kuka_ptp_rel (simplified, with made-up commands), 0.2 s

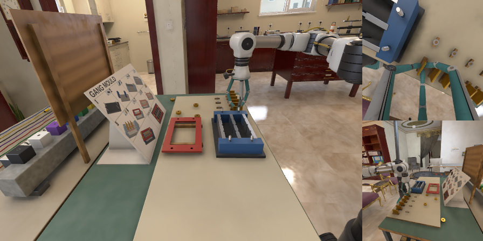R joints 95 118 -84 117 -87 94 -78, 261 -531 42, 0 0 -100, -21 -98 0, 11, tips 0 -12 200, 10 6 199, -11 6 200. Torso joints 256. Base. Camera 605 230 417, -8 -88 -47, -99 12 -6

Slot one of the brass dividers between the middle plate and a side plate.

GRIP(3.0)
SET_thumb({thumb_x 0.0, thumb_y 2.6, thumb_z 0.0})
SET_index({index_x -3.2, index_y -2.1, index_z 0.0})
SET_middle({middle_x 4.3, middle_y -1.7, middle_z 0.1})
